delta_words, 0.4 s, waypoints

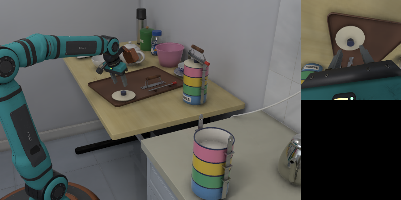R -155 673 1516, 18 94 27, -83 0 56, 53. Base. Camera 753, 0 45 89, 100 1 0

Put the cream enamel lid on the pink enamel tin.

R right 6 down 34 away 9 tipaway 0 close 8 B500500500
